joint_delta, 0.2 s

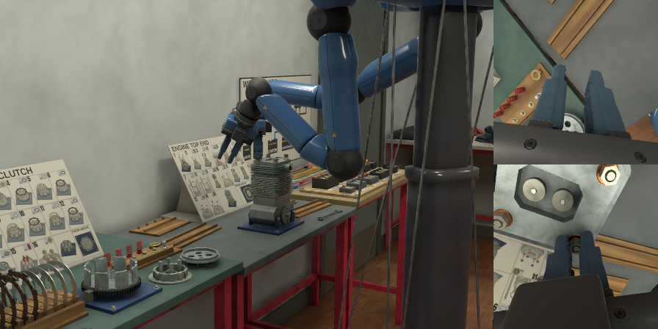R joints -41 53 44 0 -96 154, 558 198 1031, 0 0 -100, -92 39 0, 12. L joints 31 -14 143 0 -98 126, 364 389 1066, 44 27 -85, -28 -86 -42, 22. Torso joints 782. Base. Camera -1344 1064 1349, 90 -39 -17, -40 -92 0

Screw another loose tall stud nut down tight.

R500500501500499499515 L501500500500500500500 B500500500
